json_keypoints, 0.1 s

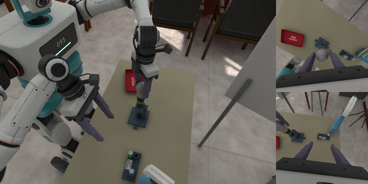R 442 -202 243, 46 4 -89, 10 -100 0, 80. L 488 26 215, 0 0 -100, 75 -66 0, 61. Base. Camera 637 -461 803, -21 61 -76, 92 38 5
{"right": {"points": [387.4, -207.5, 349.7, 437.3, -152.6, 243.0, 447.1, -251.9, 243.1]}, "left": {"points": [488.4, 26.2, 334.8, 518.5, -1.0, 214.9, 458.2, 52.4, 214.7]}, "base": [0.0, 0.0, 0.000]}

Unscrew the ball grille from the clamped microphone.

{"right": {"points": [387.6, -207.8, 349.5, 437.5, -152.8, 242.8, 447.2, -252.2, 242.9]}, "left": {"points": [488.7, 26.2, 335.1, 502.5, -11.9, 215.1, 474.4, 63.5, 215.0]}, "base": [-0.1, 0.0, 0.000]}
